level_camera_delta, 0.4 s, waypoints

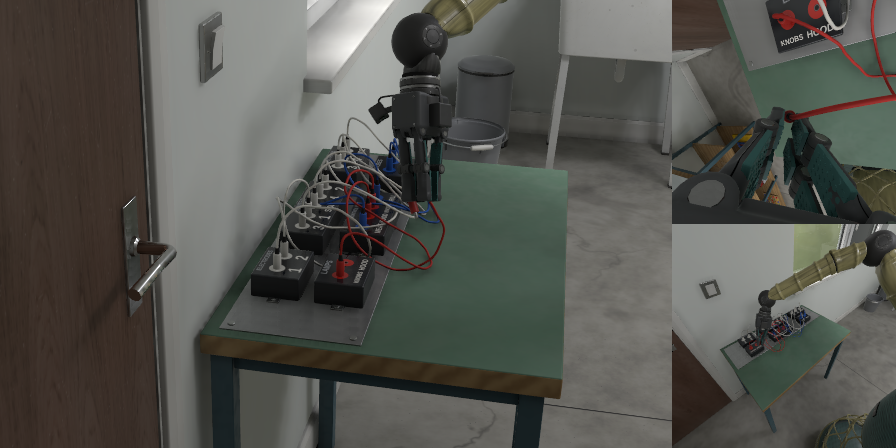R 144 609 1524, 3 90 -43, 68 30 67, 12. Camera 802, 1 40 92, 100 -2 0

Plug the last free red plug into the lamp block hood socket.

R437501529535472526488
